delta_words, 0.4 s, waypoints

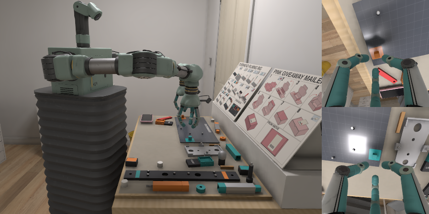R 140 351 1028, -1 100 0, -36 -1 -93, 36, tips 0 -26 147, 23 12 147, -22 12 147. L 147 375 1397, 0 100 0, 27 0 -96, 36, tips 0 26 146, 22 -13 146, -22 -13 147. Base. Camera 455, 0 25 97, 100 -1 0

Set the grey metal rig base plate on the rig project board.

R right 10 down 24 away 5 ccw 7 tipright 1 open 1t500500500i500500500m500500500 L near 1 open 1t500500500i500500500m500500500 B500500500
